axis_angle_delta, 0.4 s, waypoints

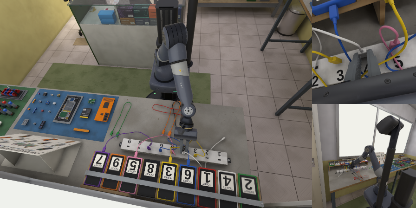R 627 165 47, 71 -1 -70, -1 -100 0, 15. Base. Camera 892 130 908, -52 -14 -84, -14 99 -8

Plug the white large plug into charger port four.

position: 0.1 0.0 -1.0; rotation: -0.14 0.56 -0.82 1.3; gripper: 0.0
base: 0.0 0.0 0.0
